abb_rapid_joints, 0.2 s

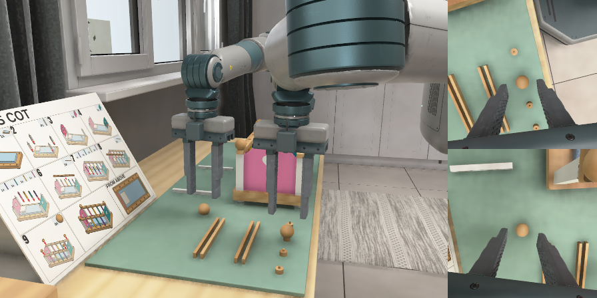R joints 91 -8 -97 69 -87 84 -2, 603 174 65, 0 0 -100, -98 19 0, 50. L joints 98 57 -106 140 86 -81 -14, 409 255 73, 0 0 -100, -99 12 0, 49. Torso joints 580. Base. Camera 343 985 374, 25 -94 -24, -97 -25 0
T_ROB_R: MoveAbsJ [90.8,-8.3,-97.1,68.7,-87.0,83.5,-2.3], vmax, fine, tool0;
T_ROB_R: g_MoveTo 50.3;
T_ROB_L: MoveAbsJ [98.2,56.6,-105.6,139.7,86.0,-80.7,-13.8], vmax, fine, tool0;
T_ROB_L: g_MoveTo 49.3;
Set_torso [580.2];
Set_base [0.0,0.0,0.0];

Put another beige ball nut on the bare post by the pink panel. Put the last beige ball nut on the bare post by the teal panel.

T_ROB_R: MoveAbsJ [88.4,-8.4,-98.7,68.3,-88.8,81.5,-2.4], vmax, fine, tool0;
T_ROB_L: MoveAbsJ [94.3,56.2,-107.3,139.1,80.8,-79.1,-13.3], vmax, fine, tool0;
Set_base [0.0,0.1,0.0];
